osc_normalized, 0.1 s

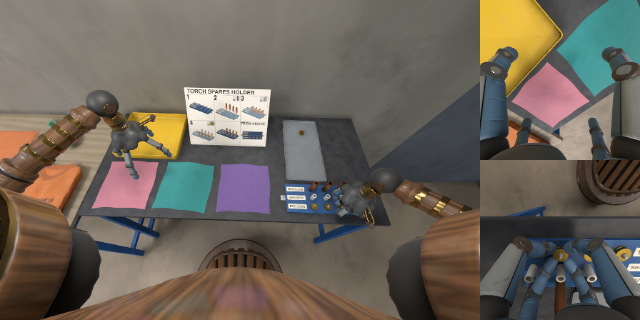R 363 -453 29, 0 0 -100, 71 71 0, 25, tips 0 -22 176, 23 0 176, 0 23 176, -21 0 176. L 528 441 168, 0 0 -100, 0 -100 0, 195, tips 0 110 179, 110 0 179, 0 -110 179, -110 0 179. Base. Camera 102 2 848, 51 2 -86, 3 -100 0

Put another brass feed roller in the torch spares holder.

[0.000, 0.000, 0.059, 0.000, 0.000, 0.000, 0.71, 0.000, -0.033, 0.011, 0.042, -0.001, 0.017, 0.000, 0.044, 0.017, -0.047, 0.000, 0.018, 0.000, 0.000, 0.000, 0.000, 0.000, 0.000, -1.00, 0.000, 0.000, 0.000, 0.000, 0.000, 0.000, 0.000, 0.000, 0.000, 0.000, 0.000, 0.000, 0.000, 0.000, 0.000]
